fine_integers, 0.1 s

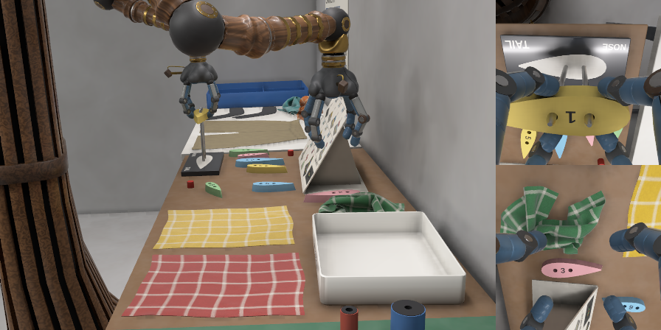R 650 -339 210, 0 0 -100, -50 87 0, 100, tips 0 -60 179, 60 0 179, 0 60 179, -60 0 179. L 464 342 192, 0 0 -100, -45 89 0, 66, tips 0 43 177, 43 1 178, -2 -43 178, -44 -1 178. Base. Camera 3 -1629 522, 29 92 -26, 95 -31 -4
65002,-33902,20956,-8075,30326,42,10001,0,-6005,17873,5954,2,17883,2,5955,17883,-5954,2,17883,46422,34156,19243,7263,-30512,57,6636,0,4301,17747,4324,112,17759,-164,-4295,17751,-4415,-103,17776,0,0,0

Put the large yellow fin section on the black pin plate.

65003,-33898,20954,-8073,30325,62,10053,0,-6074,17858,6009,2,17891,2,6010,17891,-6010,2,17891,46380,34167,18655,7267,-30514,50,5092,-100,3027,17264,2525,-1184,17058,1213,-2596,17052,-2426,1200,16977,1,0,0
